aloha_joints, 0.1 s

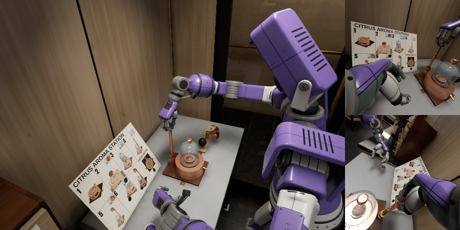R joints 82 30 -59 81 87 -76 -27, 525 -55 1118, 0 -1 -100, 32 95 -1, 6, tips 15 35 124, 24 54 124, 6 57 125, -10 41 57. L joints 16 74 -27 112 102 -29 16, 397 218 1013, -7 -71 -70, -100 9 0, 44, tips 15 -17 124, 24 -76 125, 6 -76 125, -10 -40 66. Torso joints 531. Base. Camera 139 681 1749, 37 -74 -55, -91 -41 -5
[0.282, 1.287, -0.470, 1.955, 1.784, -0.507, 0.287, 0.46, 0.015, -0.017, 0.124, 0.024, -0.076, 0.125, 0.006, -0.076, 0.125, -0.010, -0.040, 0.066, 1.428, 0.523, -1.033, 1.409, 1.518, -1.322, -0.477, 0.06, 0.015, 0.035, 0.124, 0.024, 0.054, 0.124, 0.006, 0.057, 0.125, -0.010, 0.041, 0.057, 0.531, 0.000, 0.000, 0.000]

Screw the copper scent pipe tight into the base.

[0.283, 1.288, -0.469, 1.957, 1.783, -0.506, 0.290, 0.46, 0.015, -0.017, 0.124, 0.024, -0.076, 0.125, 0.006, -0.076, 0.125, -0.010, -0.041, 0.065, 1.430, 0.598, -1.102, 1.648, 1.209, -1.241, 0.179, 0.00, 0.016, 0.051, 0.118, 0.022, 0.047, 0.122, 0.005, 0.048, 0.121, -0.010, 0.042, 0.056, 0.531, 0.000, 0.000, 0.000]
